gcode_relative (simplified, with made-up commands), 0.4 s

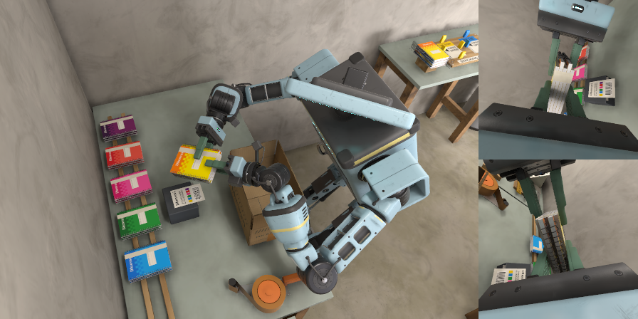R 580 -30 319, 58 76 -29, 41 3 91, 28. L 556 17 328, 70 -65 -29, -41 -3 -91, 28. Base. Camera 708 652 1211, -22 -57 -79, -95 32 3

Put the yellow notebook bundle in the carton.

T1 G91 G1 X0.0 Y0.0 Z0.0 A0.0 B0.0 C0.0 S0.0
T2 G91 G1 X0.2 Y-0.4 Z-0.7 A0.1 B-0.3 C-0.1 S65.7
